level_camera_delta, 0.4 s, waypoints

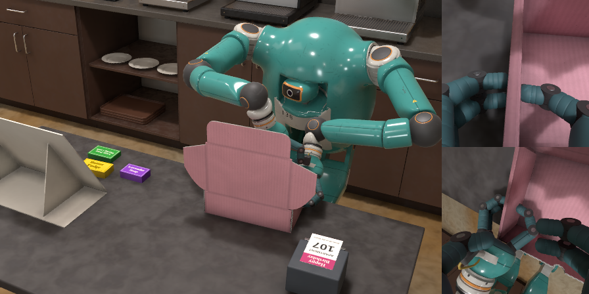R 185 771 1282, 40 91 -4, -91 40 5, 40, tips 0 -30 129, 12 28 131, -12 28 131. L 229 884 1276, -26 70 -67, -94 -2 35, 8, tips 0 11 127, 12 -13 129, -12 -14 129. Base. Camera 910, 1 48 88, 100 -1 0

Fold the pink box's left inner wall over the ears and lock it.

R571519476501494496501t500500500i500500500m500500500 L500503500501500500493t500497499i500504498m500504499 B500500500
